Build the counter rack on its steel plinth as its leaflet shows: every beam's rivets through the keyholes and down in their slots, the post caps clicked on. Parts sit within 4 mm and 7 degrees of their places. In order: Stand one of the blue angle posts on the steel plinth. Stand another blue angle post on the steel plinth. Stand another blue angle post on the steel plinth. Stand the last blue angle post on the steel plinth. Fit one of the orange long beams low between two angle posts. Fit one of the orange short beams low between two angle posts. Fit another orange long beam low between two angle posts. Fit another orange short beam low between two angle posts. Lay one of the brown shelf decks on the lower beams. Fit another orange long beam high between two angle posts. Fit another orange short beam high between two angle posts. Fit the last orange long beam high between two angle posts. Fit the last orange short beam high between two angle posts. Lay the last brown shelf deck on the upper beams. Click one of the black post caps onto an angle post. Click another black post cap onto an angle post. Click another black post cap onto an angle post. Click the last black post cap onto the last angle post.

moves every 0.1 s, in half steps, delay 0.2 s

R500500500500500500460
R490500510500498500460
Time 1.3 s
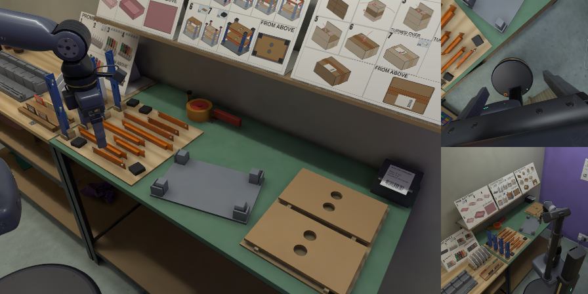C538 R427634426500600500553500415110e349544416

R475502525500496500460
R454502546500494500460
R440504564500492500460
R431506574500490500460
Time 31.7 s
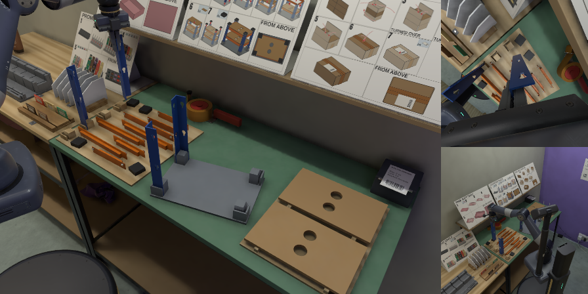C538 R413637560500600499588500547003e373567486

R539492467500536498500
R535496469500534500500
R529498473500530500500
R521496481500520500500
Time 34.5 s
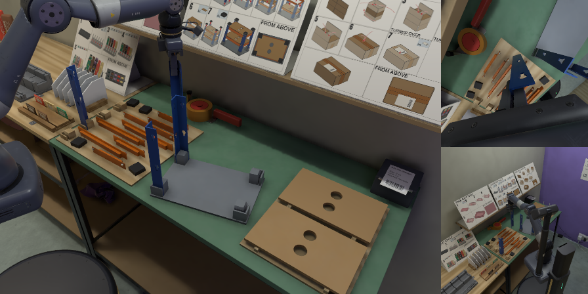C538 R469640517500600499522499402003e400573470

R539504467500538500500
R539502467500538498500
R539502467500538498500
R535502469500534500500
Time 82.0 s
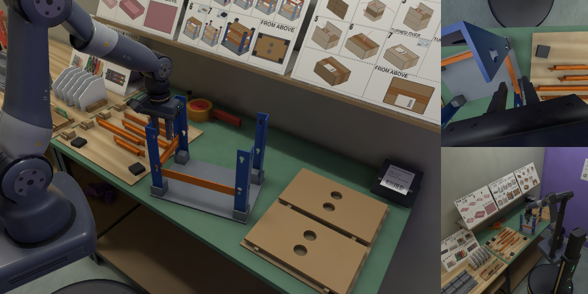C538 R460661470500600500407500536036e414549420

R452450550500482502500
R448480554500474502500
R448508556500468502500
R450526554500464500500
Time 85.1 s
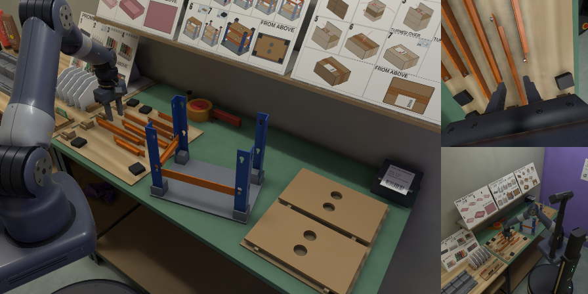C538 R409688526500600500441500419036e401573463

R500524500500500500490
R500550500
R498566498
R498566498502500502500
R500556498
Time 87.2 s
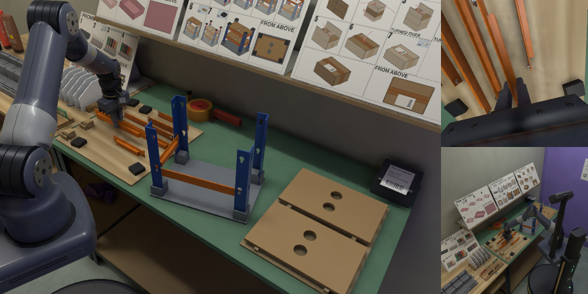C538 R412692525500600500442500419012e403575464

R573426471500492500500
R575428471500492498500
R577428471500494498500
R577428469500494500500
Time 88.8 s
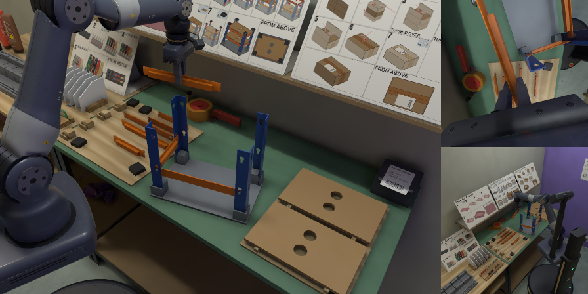C538 R477636500499600500461500408012e425559435

R539500469500498498500
R554502454500496500500
R564506438
R569510426
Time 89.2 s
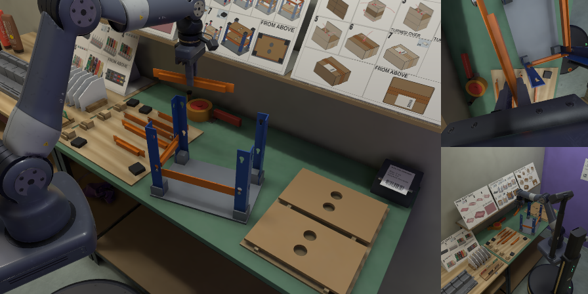C538 R487636493499600500463500407012e429560433

R563510424
R554510430500498498500
R538508447
R523506465
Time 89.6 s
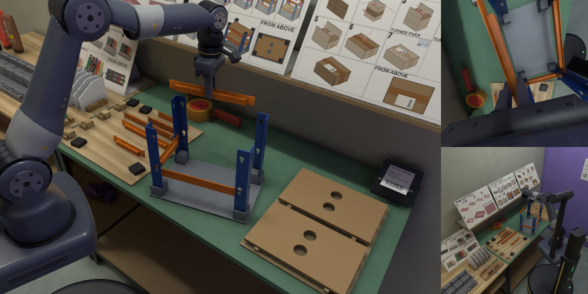C538 R501639478499600500464500407012e435560427

R509502482
R502498494
hold
hold
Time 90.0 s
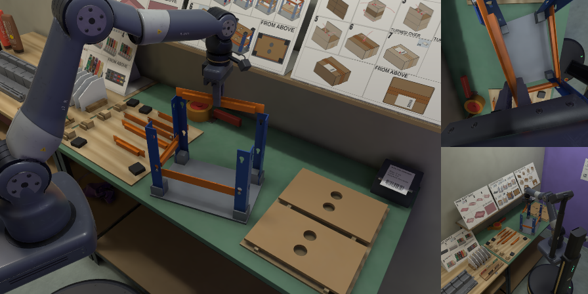C538 R504640473500600500464500407012e436560426

R498498498
hold
hold
R496498498
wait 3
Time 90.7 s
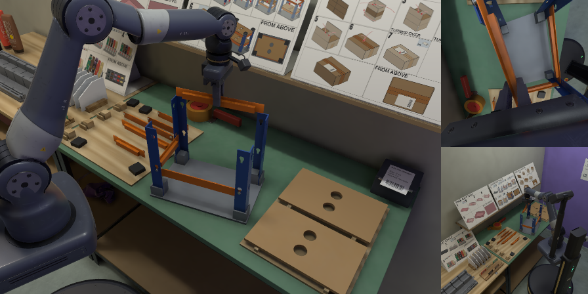C538 R503640473500600500464500407012e436560426

R500518498
R500544498500500502500
R498572498
R498590498
R498602498
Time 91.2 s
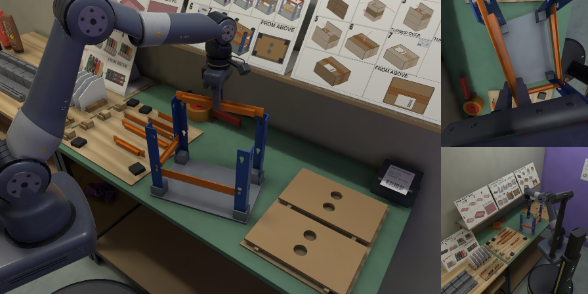C538 R504647473499600500464500407012e439562427

R500604498
R500596498
R498584500
R500560502
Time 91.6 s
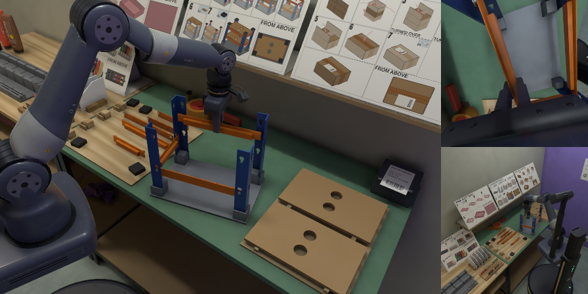C538 R503669473499600500464499407012e445568432

R500538502
R500518502
hold
hold
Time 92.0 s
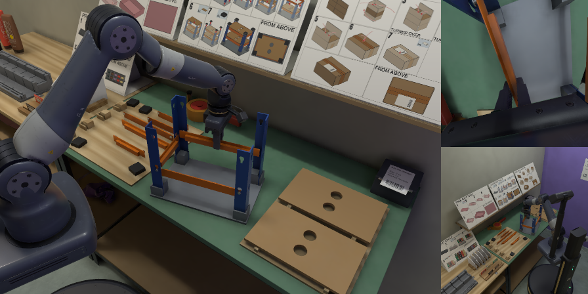C538 R503682474499600500464499407012e448573434

hold
hold
R500496502
R504496508500502500500
R504496512
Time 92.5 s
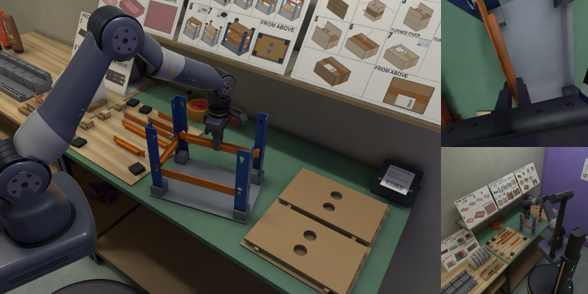C538 R504682474499600500464500407012e448573435

R504498510
R500506504
R500514498
R498518496
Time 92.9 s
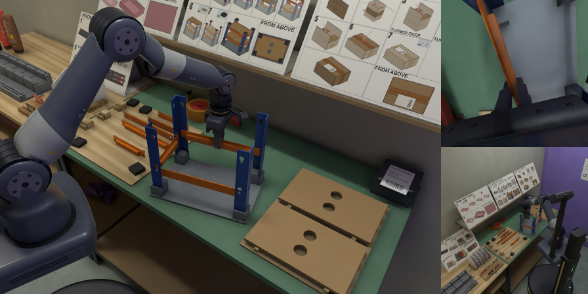C538 R505682476499600500463499407012e449574436

R498516496
hold
R498500498
hold
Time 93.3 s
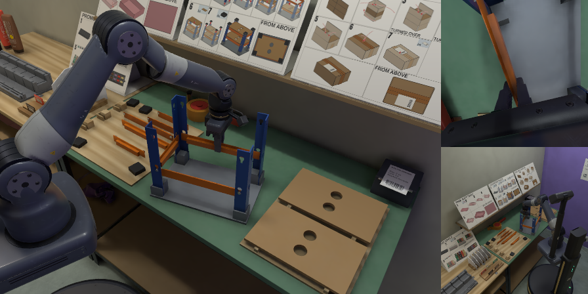C538 R504685476499600500463500407012e450576437

R498500498500500500500
hold
hold
R498498498500500500514
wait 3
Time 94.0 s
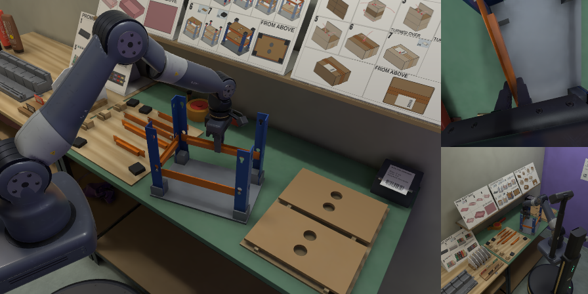C538 R504685476499600500463500407022e450576437

hold
hold
R500476498
R498454500
R496440506
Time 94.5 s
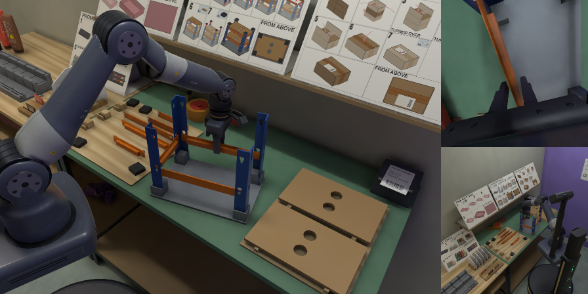C538 R504684476499600500463499407026e449575436

R491440516500502500500
R483458535500506500500
R472484555500510500500
R467506575500514500500
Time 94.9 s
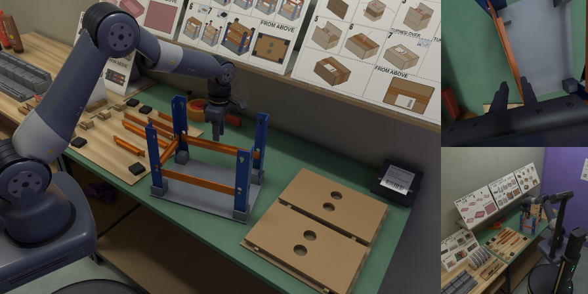C538 R503672481499600500461500408026e445571436

R461520585500514500500
R457524589500514500500
R455520586500516500500
R457514573500514500500
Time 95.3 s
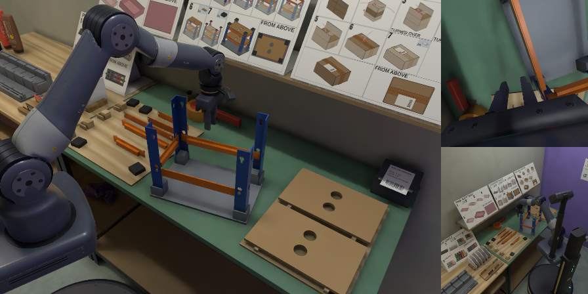C538 R495676498499600499452499412026e443576446

R462510557502510500500
R471504539502508500500
R475500527
R467506529500504500500
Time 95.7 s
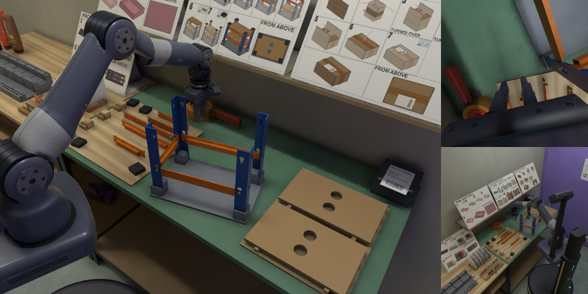C538 R487678512499600499444499417026e440581453

R451514538502506498500
R434524546
R426530549500502500500
R422538551
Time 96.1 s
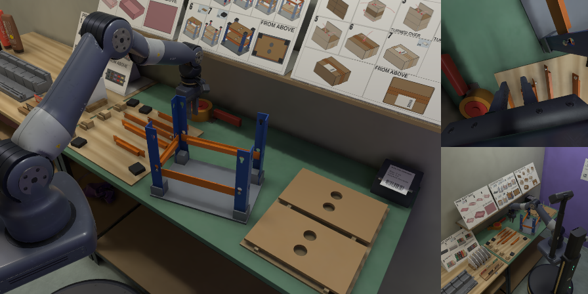C538 R477682520500600500442500419026e435583458

R422540549500502500500
R429536542
R435532536
R453524524
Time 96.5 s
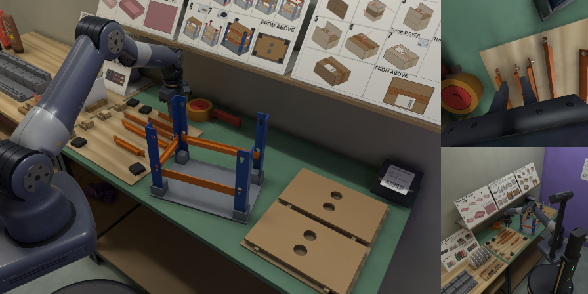C538 R460690532500600499441499419026e428588466

R471514515
R486506506
hold
hold
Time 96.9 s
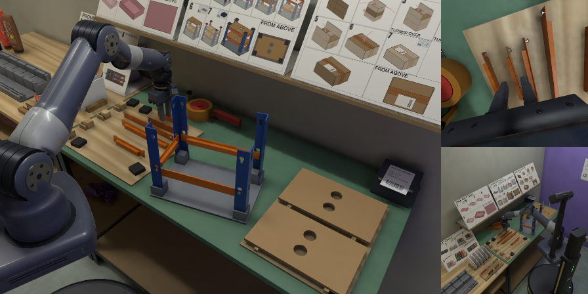C538 R453695536500600499441499419026e425591470

hold
hold
hold
R502496498
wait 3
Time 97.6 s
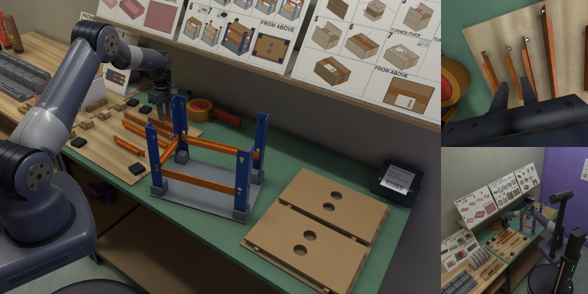C538 R453694536500600499441499419026e425591470

R498514498502500500500
R498532498
R498544498
R500546498500498500500
R500536498
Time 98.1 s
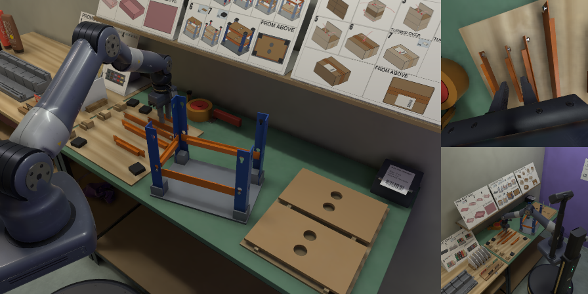C538 R453699536500600500441500419026e425594471

R500526498
R498512498502500500500
hold
hold
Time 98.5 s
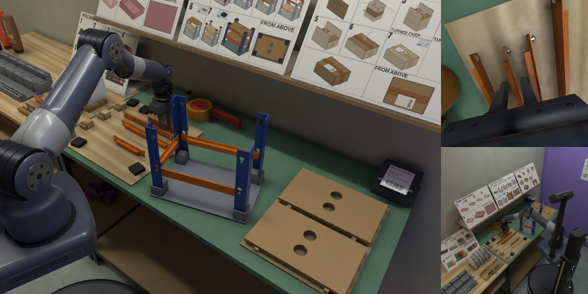C538 R453707536500600500442500419026e426598473

R500496498500500500474
hold
R500498498
hold
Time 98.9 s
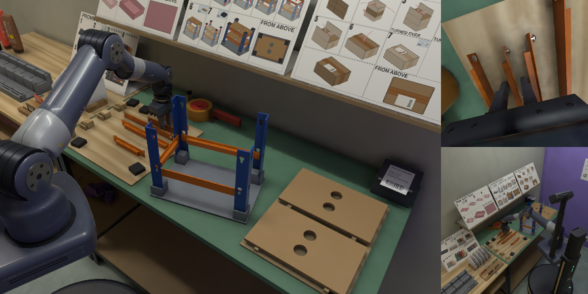C538 R453707536500600500442500419021e426598473

hold
hold
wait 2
R500476498
R500450496
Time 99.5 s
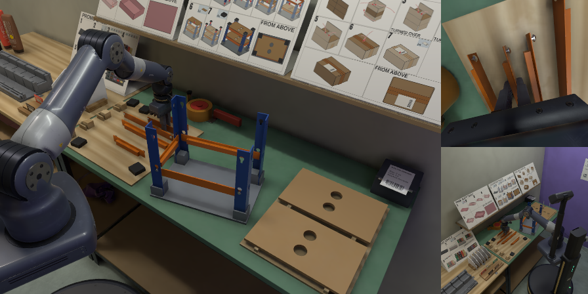C538 R453707536500600500442500419012e426598473

R506422488500494500500
R515406479500484500500
R527404467500476500500
R534412457500468500500
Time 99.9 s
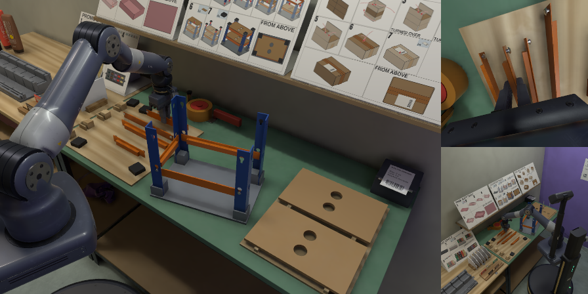C538 R455692534500600500446500416012e425589468

R538418453500464500500
R538420451500464500500
R538422451498466500500
R538422451498464500500
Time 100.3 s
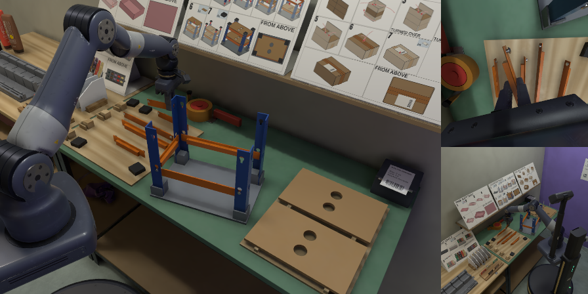C538 R463674525500600501469501405012e427577458

R538422451500464500500
R538422449500464500500
R540422449500464500500
R540426449500464498500
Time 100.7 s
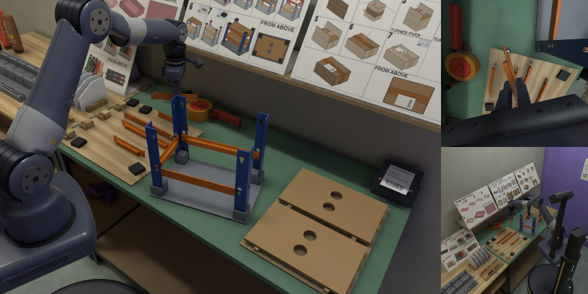C538 R471657514500600500497500400012e428568448

R540432449500464498500
R542436447500464500500
R544444444500466500500
R542456443500468500500
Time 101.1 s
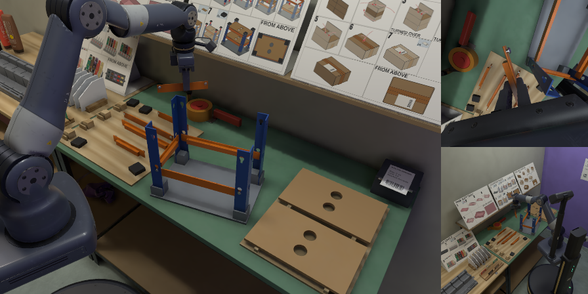C538 R480642504500600501524501403012e429563439

R538470451498472500500
R531484461498480500500
R523494469500486500500
R523496469500486500500
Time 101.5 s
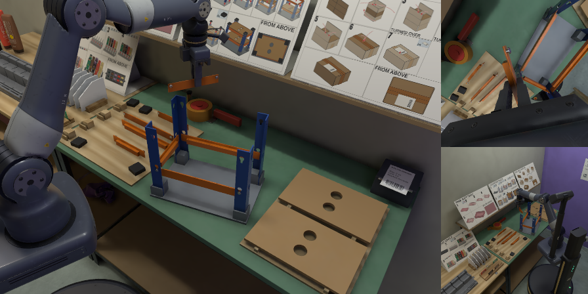C538 R489636494500600500543500410012e431561434

R536500455500478498500
R550502438500472500500
R557502426500468500500
R559504424500464500500
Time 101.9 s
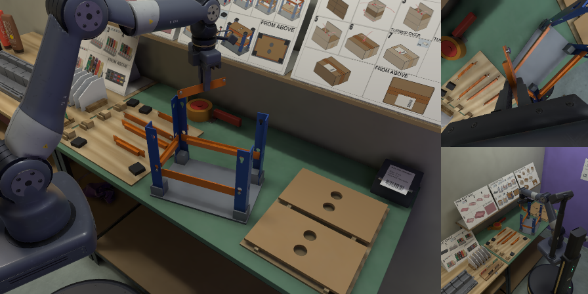C538 R497636484500600500557500418012e433560430

R559506424500464498500
R561506424500464498500
R561506422500464500500
R561508422500464500500
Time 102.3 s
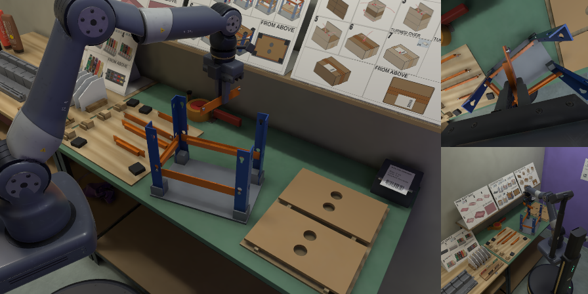C538 R510637468500600501577501437012e439561424

R556508430498468498500
R550506438498470498500
R536502453500478500500
R521500469500486500500
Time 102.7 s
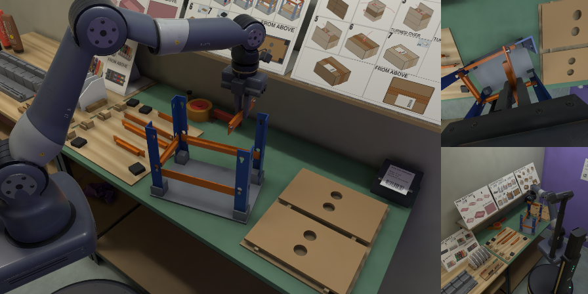C538 R522639453500600500591500458012e446564419

R508500486
R502498494500498498500
hold
R498498498500500500500
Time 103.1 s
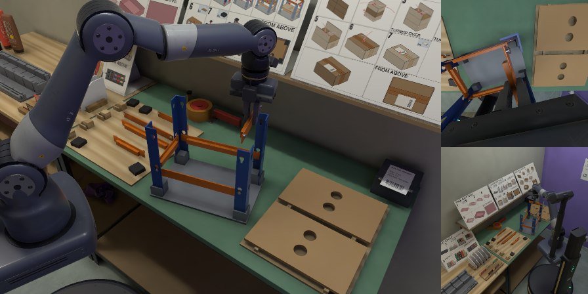C538 R526640448500600500593500464012e448565418

R498498500
R498498500
hold
hold
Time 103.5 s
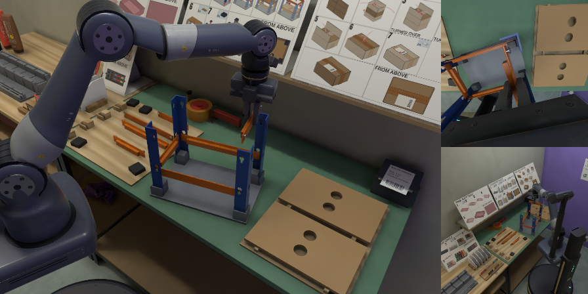C538 R526640449500600500593500464012e448565418

hold
R496498500
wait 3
R500520498
R500546498
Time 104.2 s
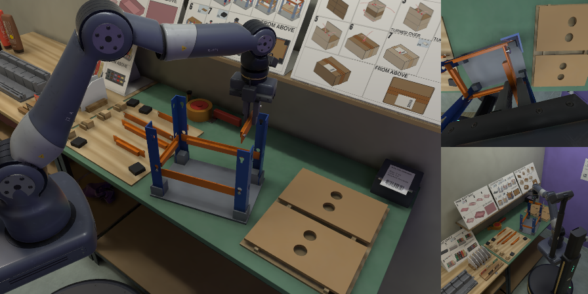C538 R525640449500600500593500464012e448565418

R500574498
R498592498
R498604498
R498606498
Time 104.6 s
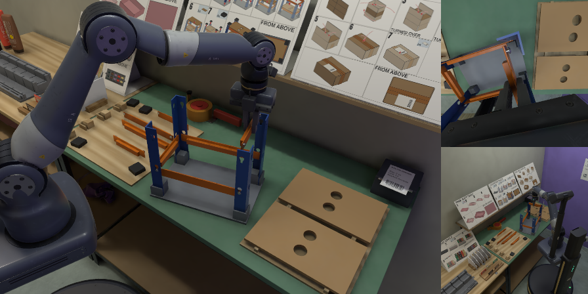C538 R526652449500600500593500464012e451568419

R502598498
R504584498
R508560494
R512536492
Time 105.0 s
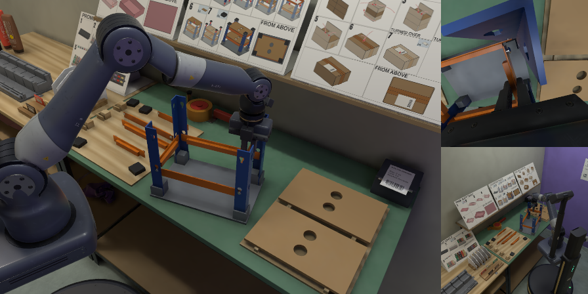C538 R526675448499600500593501464012e458575421

R510514494
hold
hold
hold
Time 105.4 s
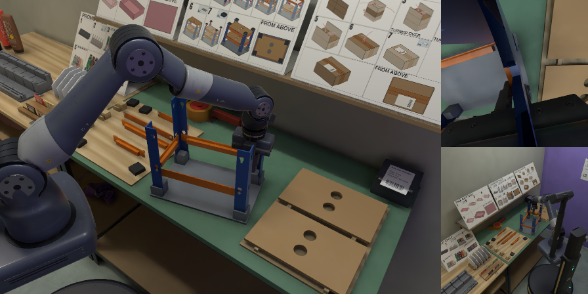C538 R528682448500600500593500464012e461578422

R504496496
R508496494498500500500
R510498492
R510498494
R506506496
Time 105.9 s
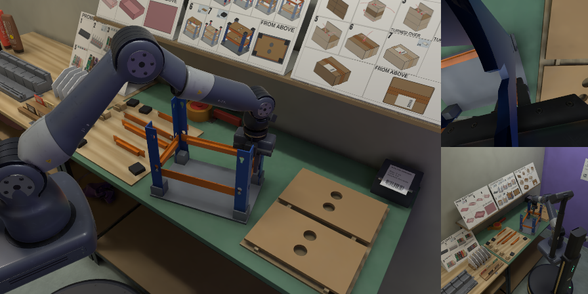C538 R529682447500600499593500464012e462580421

R500514498
R498518500
R496516500
hold
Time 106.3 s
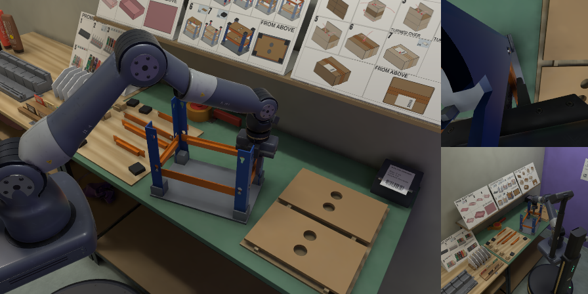C538 R530684446500600499593500464012e463581422

R498502498
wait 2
R498500498
R498498498500500500514
hold
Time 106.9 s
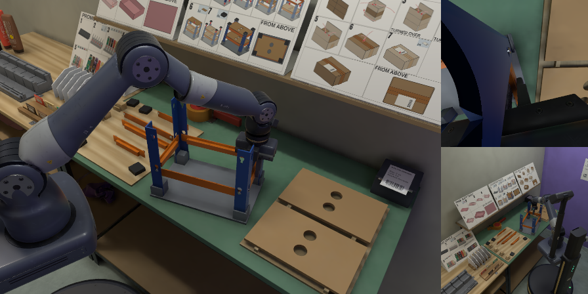C538 R530685447500600499593500464012e463582422

hold
hold
R498498500
hold
